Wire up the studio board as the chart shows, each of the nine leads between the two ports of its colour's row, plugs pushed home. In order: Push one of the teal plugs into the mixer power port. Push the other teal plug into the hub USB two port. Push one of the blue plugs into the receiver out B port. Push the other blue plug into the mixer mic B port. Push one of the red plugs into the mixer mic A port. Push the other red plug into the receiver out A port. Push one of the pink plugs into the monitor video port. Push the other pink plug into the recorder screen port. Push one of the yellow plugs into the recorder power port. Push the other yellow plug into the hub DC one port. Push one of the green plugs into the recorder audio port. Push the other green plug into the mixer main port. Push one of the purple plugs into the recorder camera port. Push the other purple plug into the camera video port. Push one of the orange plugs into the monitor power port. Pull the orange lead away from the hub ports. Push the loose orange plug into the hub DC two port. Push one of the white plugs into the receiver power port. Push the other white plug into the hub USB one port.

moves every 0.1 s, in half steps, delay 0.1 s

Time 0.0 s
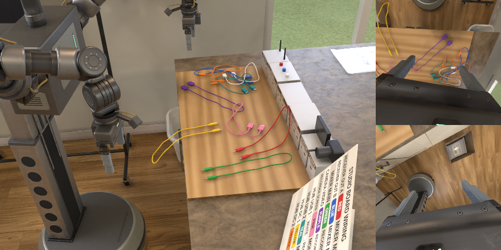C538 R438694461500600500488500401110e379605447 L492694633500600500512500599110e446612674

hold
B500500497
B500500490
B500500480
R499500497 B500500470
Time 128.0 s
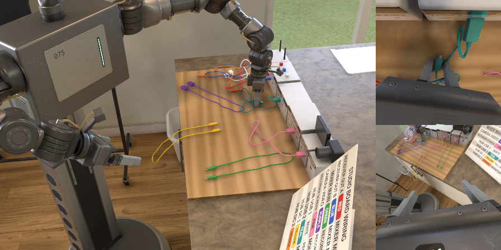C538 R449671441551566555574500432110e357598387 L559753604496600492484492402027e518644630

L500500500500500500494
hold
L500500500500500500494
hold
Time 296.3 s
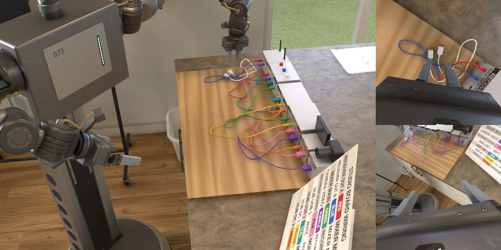C538 R449671441551566555574500432110e358597387 L539735664491597522592500539033e495634653

L501514503502498501500
L499508502
hold
hold
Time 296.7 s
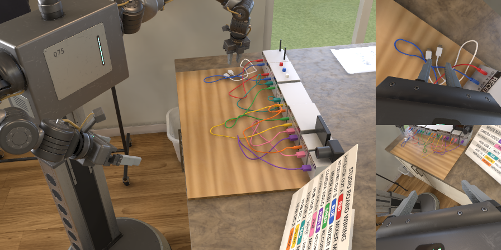C538 R449671441551566555574500432110e358597387 L539737665490597522592500540033e497635652

hold
L496506511500500500494
L489514524
L486526529500500500497
L487536525
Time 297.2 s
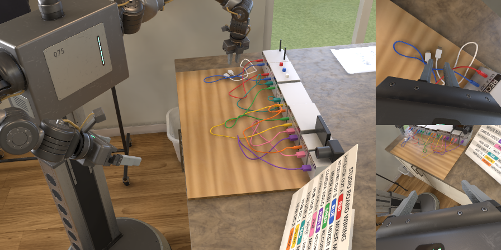C538 R449671441551566555574500432110e358597387 L538739668490597523592500540025e496635652

L494548517
L497554509
L499548502
L500538500
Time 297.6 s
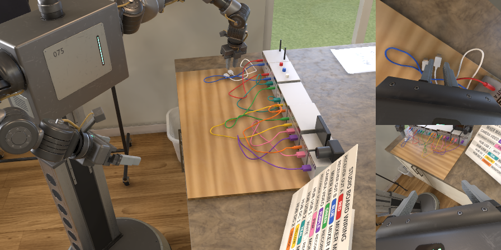C538 R449671441551566555574500432110e358597387 L537749671490597522592500540025e501639649

L498526499
L497514501
L500504500
hold
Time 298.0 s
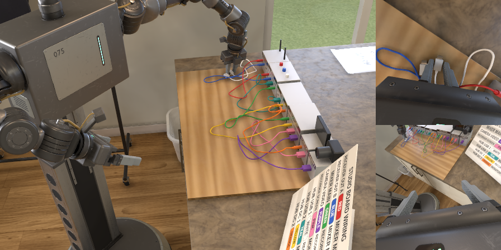C538 R449671441551566555574500432110e358597387 L537754671490597522592500540025e502641647

L500500500500500500494
L500500500
hold
hold
L500498500500500500494
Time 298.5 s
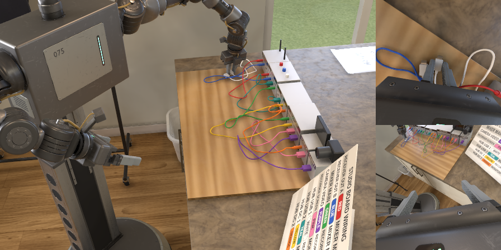C538 R449671441551566555574500432110e358597387 L537754671490597522592500540019e502641647

hold
L500500500
hold
L498500499500500500494
hold
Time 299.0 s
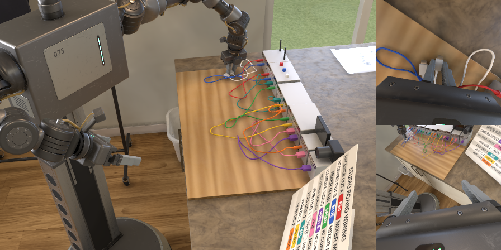C538 R449671441551566555574500432110e358597387 L537754671490597522592500540017e502641647

hold
hold
L500486500
L502470501500502500500
L505444498500510500500
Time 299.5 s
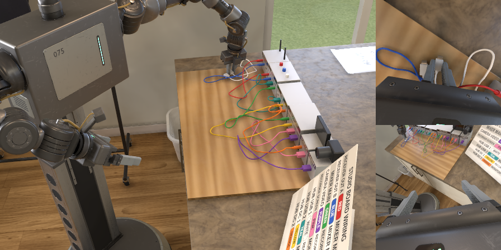C538 R449671441551566555574500432110e358597387 L537752671490597523592500539017e501639649

L511422493500522500500
L521418488500546500500
L533428484500572500500
L545452480502594501500e472486520
